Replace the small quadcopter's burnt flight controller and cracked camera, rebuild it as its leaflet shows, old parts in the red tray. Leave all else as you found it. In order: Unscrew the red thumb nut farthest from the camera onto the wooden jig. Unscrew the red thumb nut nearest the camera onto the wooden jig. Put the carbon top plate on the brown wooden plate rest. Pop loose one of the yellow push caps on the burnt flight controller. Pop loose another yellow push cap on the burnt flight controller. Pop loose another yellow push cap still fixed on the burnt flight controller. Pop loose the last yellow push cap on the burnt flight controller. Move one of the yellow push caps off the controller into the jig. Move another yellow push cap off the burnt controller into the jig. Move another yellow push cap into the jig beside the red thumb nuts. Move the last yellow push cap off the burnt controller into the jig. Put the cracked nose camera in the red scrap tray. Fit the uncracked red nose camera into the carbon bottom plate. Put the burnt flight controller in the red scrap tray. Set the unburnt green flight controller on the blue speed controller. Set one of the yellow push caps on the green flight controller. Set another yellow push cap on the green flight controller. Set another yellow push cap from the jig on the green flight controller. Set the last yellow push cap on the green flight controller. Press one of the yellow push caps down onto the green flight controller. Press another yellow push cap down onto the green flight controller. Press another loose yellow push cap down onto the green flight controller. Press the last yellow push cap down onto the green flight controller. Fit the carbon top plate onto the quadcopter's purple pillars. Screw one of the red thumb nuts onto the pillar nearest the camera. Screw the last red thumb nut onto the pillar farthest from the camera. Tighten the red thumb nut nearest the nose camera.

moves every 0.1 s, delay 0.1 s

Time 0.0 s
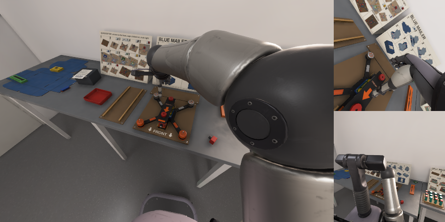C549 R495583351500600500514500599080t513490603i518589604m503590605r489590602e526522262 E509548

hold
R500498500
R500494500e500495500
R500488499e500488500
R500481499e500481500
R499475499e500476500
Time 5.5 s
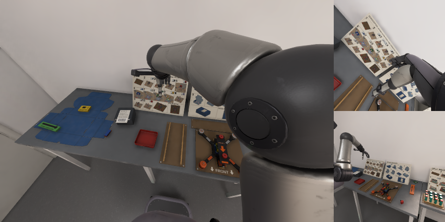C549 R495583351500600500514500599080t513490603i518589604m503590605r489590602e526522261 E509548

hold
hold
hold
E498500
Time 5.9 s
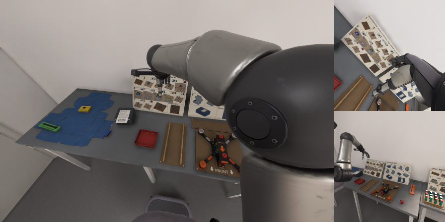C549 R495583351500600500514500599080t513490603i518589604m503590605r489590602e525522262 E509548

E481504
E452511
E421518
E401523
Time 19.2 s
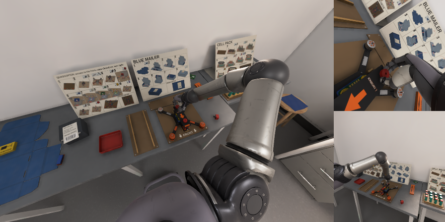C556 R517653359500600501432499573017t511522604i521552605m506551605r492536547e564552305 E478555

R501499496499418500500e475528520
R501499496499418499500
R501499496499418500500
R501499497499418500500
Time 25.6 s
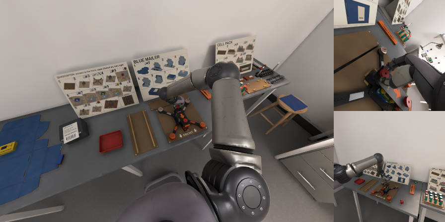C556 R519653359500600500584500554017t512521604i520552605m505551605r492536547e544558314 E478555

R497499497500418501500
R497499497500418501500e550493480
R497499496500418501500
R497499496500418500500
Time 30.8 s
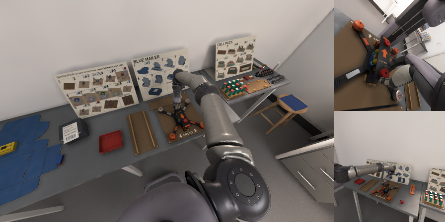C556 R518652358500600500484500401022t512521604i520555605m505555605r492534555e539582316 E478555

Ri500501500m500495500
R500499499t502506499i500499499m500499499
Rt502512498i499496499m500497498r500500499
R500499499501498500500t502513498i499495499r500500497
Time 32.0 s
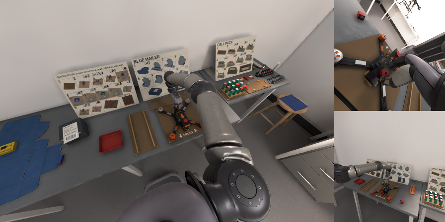C556 R518652358499600501556501417018t512522605i520553605m505552605r492534550e533577317 E478555

R499499500499418500500t500514496i499492498m500494498
R499498500499418500500
R499499499499418500500r500501499
R499499499499418500500m500493497
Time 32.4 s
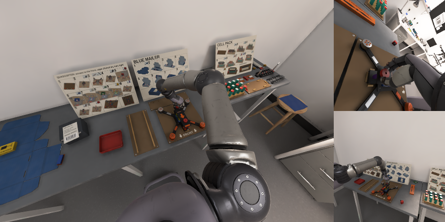C556 R518652359500600500600500490018t511522604i520553605m505552605r492535548e536565316 E478555

R498499499500418500500
R498499498500418500500
R497499498500418500500
R497499497499418500500
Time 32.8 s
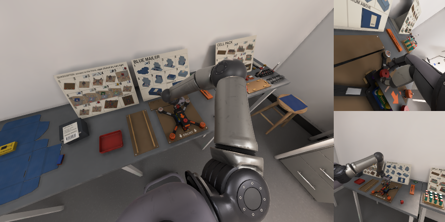C556 R519652359500600500571500571017t511522604i520552605m505551605r492536547e547555313 E478555

R497499497499418500500e549493481
R497499496500418500500
R497499496500418500500
R498499496500418500500
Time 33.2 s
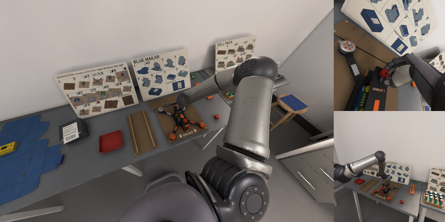C556 R518652359500600499491501600017t511522604i520552605m505551605r492536547e560552307 E478555

R499499496500418500500
R499499496500417500500
R500499496499417500500e488523514
R501499496499418500500e477529519
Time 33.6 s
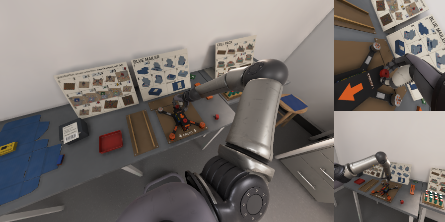C556 R517652359500600501417500556017t510521604i520552605m505551605r492536547e564553306 E478555

R501499497499418500500
R501499497499418500500
R501499497499418500500
R501499497499418500500m500495498r500501499
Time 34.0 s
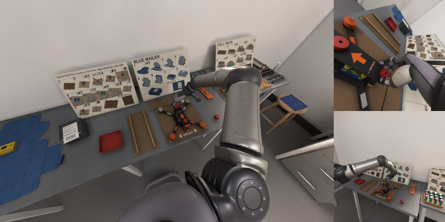C556 R518652358500600501404500472017t511522604i520552605m505551605r492536547e556562312 E478555

R500499498499419499500
R500499498499421499500t500510497i499494498m500496498
R500499498499430499500t500503499i500498499m500498499r500499501
R500499499499444500500t500499500i500501500m500501500
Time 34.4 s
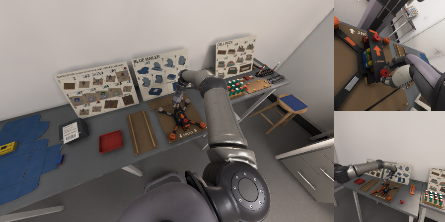C556 R518652358500600501460501408017t511522604i520553606m505552605r492537546e539575317 E478555

R500499499499475500500t500498500i500502500m500502500
R500499499499507500500t500497500i500503500m500503500
R500499499500539499500t500496500i500504500m500504500
R500499499500561500500t501496500i500506500m500507500r500499503
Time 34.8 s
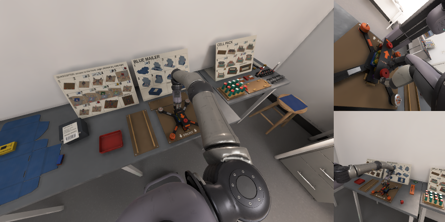C556 R518652358500600500499500400022t511520604i520555605m505554605r492535548e531579316 E478555

R499498499500574500500t501499500r500499504
R499498498500580500500r500499505
R498497498500582501500r500499505e558456485
R498497498500583501500t501500500
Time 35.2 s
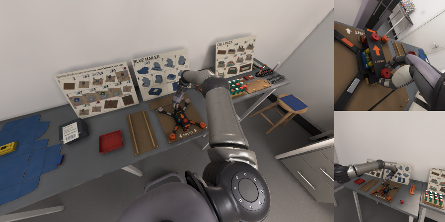C556 R518652358501600501436501424031t512517604i520561605m505561605r492534551e545572316 E478555

R498498498500583501500
R499498497500583501500m501500500r500500501
R499498497500583501500
R500498498500583501500
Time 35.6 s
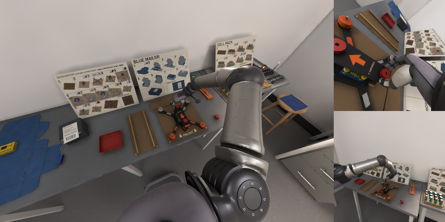C556 R518652358501600500400501501031t512517604i520561605m505561605r492534555e560559310 E478555

R501499498500583501500
R502499499500582500500e501489495
R502499499501582499500
R503499498500582498500
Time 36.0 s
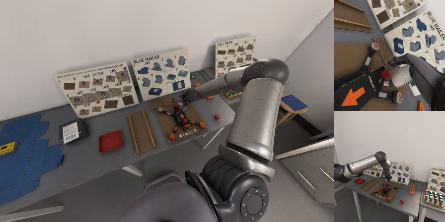C556 R517652358499600499438500578031t513517604i520561605m506561605r492534555e564552305 E478555

R502500498500582498500
R501499498500582498500
R500499498501581498500e452511518
R499499498501581498500
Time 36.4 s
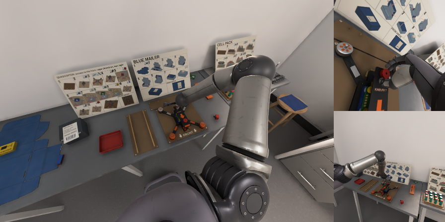C556 R518652359499600499521501598031t513517604i520561605m506561605r492534555e555551309 E478555

R499500497500581499500
R498500497500582499500
R497500497500582500500
R496500497500582500500
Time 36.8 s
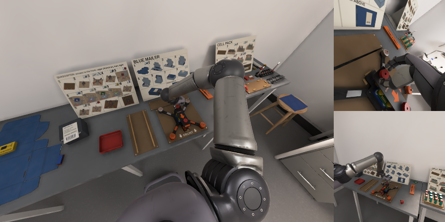C556 R519652359500600500589500546031t513517604i520561605m506561605r492534555e542557314 E478555

R497500497500581500500
R497499497499581500500
R498499497499581500500
R498499497500581500500
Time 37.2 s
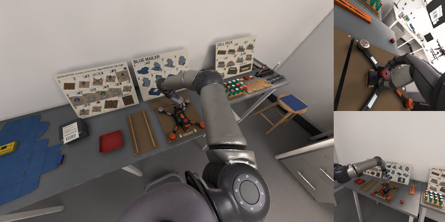C556 R519652358500600501592500461031t513517604i520561605m506561605r492534555e534569316 E478555

R498499498500581500500
R499499498500579500500t500503500i500495500m500496500
R500499499500571500500t500504500i500494500m500495500
R500498499500558500500t500504500i500494500m500495500
